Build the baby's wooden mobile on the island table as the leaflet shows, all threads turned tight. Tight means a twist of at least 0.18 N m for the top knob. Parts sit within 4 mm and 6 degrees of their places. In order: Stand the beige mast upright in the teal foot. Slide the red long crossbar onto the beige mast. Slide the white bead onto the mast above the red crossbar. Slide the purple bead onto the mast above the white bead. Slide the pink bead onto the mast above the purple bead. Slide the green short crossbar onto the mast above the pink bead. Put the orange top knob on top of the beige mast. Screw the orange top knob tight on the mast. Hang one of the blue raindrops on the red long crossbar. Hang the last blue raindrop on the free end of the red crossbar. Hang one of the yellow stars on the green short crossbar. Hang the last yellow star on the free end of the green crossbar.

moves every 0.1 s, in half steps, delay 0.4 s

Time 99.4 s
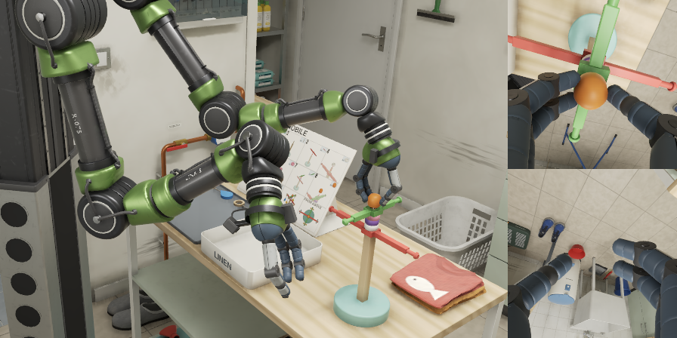C524 R521645467533593481532509594038t500472645i512527647m488527646e435638515 L579658575500600500572500430024t500521645i512480647m488480646e486621613

L497496500498640501500
L496496501498622501500
L494496499498592501500t500494498i500505499m500505499
L496496498500532500500t500498500i500502500m500502500
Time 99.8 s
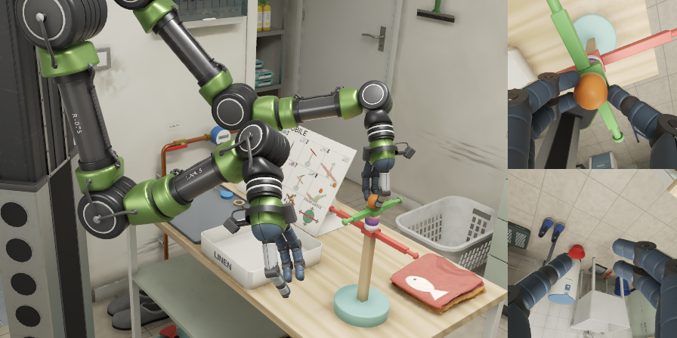C524 R521645468533593480532509594038t500472645i512527647m488527646e435638515 L579658575500600500507500400024t500521645i512480647m488480646e494614614

L497498500500472500500t500501500i500499500m500499500
L498498504502414499500t500502500i500498500m500498500
L498498504500376500500t500503500i500497500m500497500
L498498504499358498500i500497500
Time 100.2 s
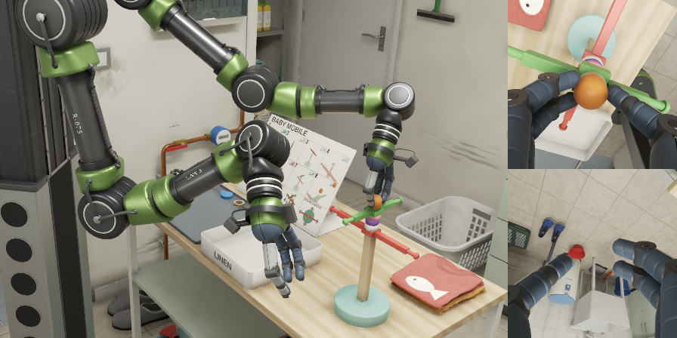C524 R521645467533593480532509594038t500472645i512527647m488527646e435638515 L578658575500600500439499421024t500521645i512480647m488480646e505602611

L498498501499350498500
L498498501499350498500i500498500m500499500
L497498500499354498500t500496500i500505500m500505500
L497498500499372498500t500495500
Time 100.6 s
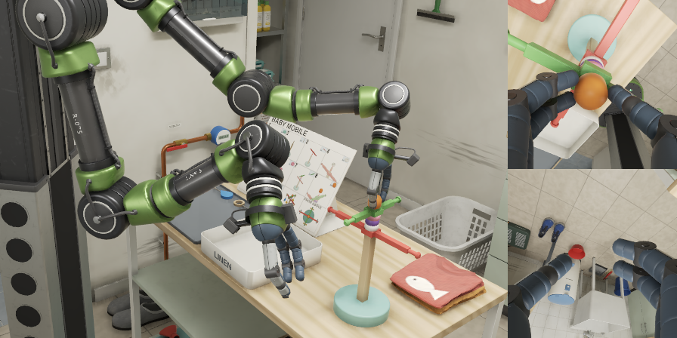C524 R521645468533593481532509594038t500472645i512527647m488527646e435638515 L579658575500600501478501402030t500524645i512478647m488477647e497611613

L497498500499402498500m500505500
L498498501499464498500t500498499i500502499m500502499
L497498500499526498500t500495498i500503498m500504498
L497500500500586500500t500492497i500505498m500507497
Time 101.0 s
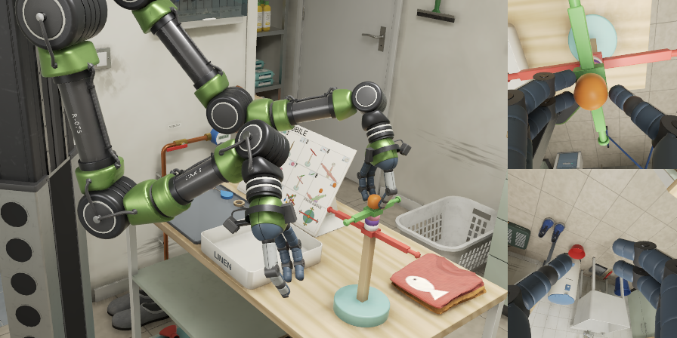C524 R521645468533593480532509594038t500472645i512527647m488527646e435638515 L579658575499600500553501415031t500524645i512477647m488477647e488619613

L497498500500622500500
L497498500500642500500i500506498m500507498
L497498500499650498500
L497498500497652500500
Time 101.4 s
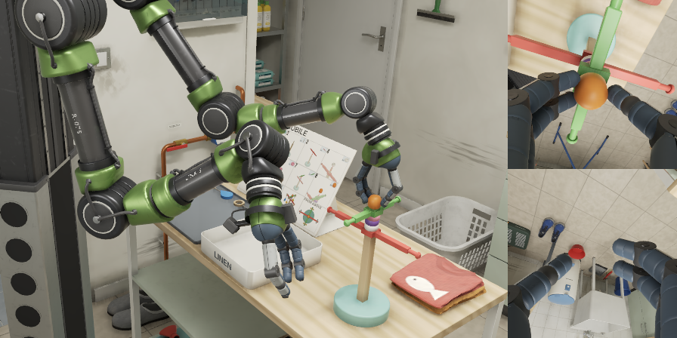C524 R521645467533593481532509594038t500472645i512527647m488527646e435637515 L579658575500600500578500437026t500522645i512480647m488479647e485621613

L497496500498648501500
L497496500498628501500
L496496498498598501500t500494499i500504499m500505499
L496496501498536501500t500498500i500501500m500502500
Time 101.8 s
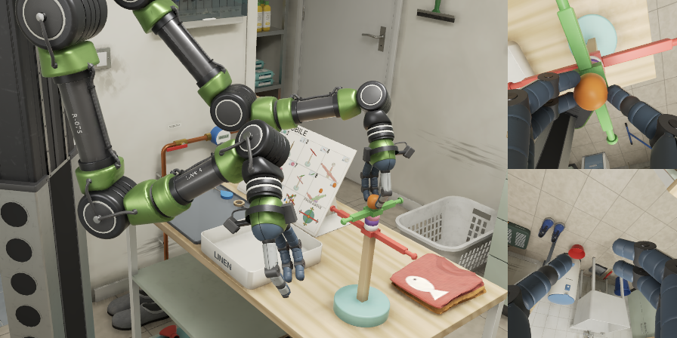C524 R521645468533593480532509594038t500472645i512527647m488527646e435637515 L579658575500600501513501401024t500521645i512480646m488479646e493615614

L496496501500474500500t500501500i500499500m500499500
L498498504500414500500t500502500i500498500m500498500
L498498504500378500500t500503500i500497500m500497500
L498498504499358498500
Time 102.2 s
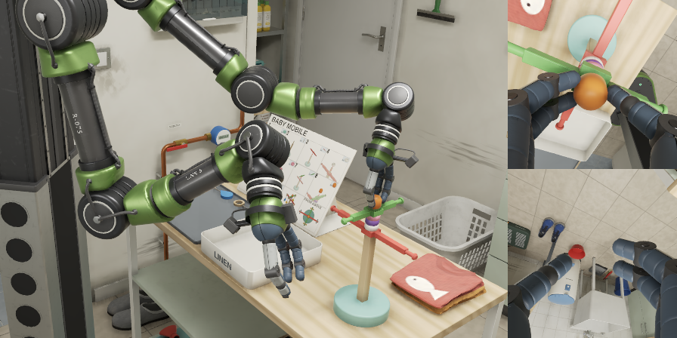C524 R521645467533593480532509594038t500472645i512527647m488527646e435638515 L579658575500600500439500420024t500521645i512480646m488479646e505602611

L498498501499350498500i500497500
L497498500499350498500
L499498498499352498500t500496500i500504500m500505500
L497498500499372498500t500495500
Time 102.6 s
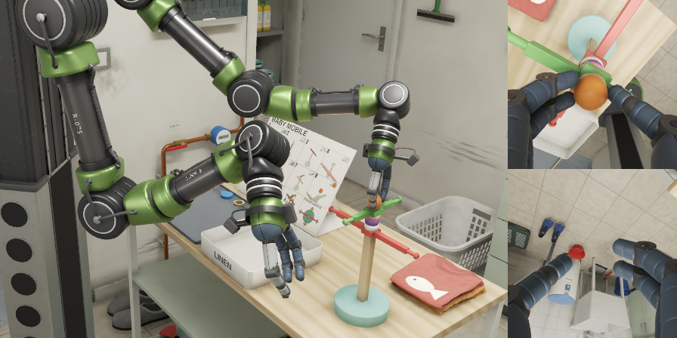C524 R521645467533593481532509594038t500472645i512527647m488527646e435638515 L579658575500600500468500405029t500524645i512478646m488477647e500608613

L499498498499402498500i500505500m500506500
L498498501499464498500t500499499i500500499m500502499
L497498500499526498500t500496498i500502499m500504498
L497500502500586500500t500492497i500505498m500506497
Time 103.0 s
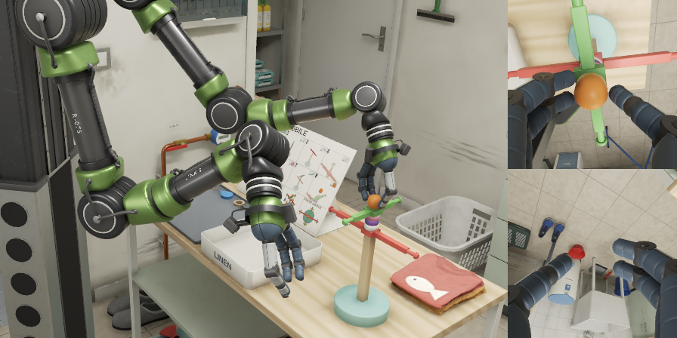C524 R521645468533593480532509594038t500472645i512527647m488527646e435638515 L579658575500600500553501415031t500524645i512477646m488476647e488619614

L497498500500622500500m500506498
L497498500500644500500i500506499
L497498500499650498500
L497496500497652500500
